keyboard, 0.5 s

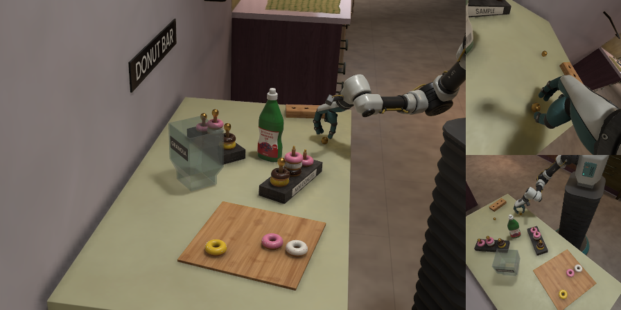R 331 894 1976, -1 100 1, -60 -2 80, 33, tips 15 23 125, 23 70 126, 7 70 125, -10 40 66, -22 39 59. Base. Camera 935, 1 45 89, 100 -1 0

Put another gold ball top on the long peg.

> d1 f23 e1 x16 thumb 0 9 1 index 0 -10 0 middle 0 -9 0
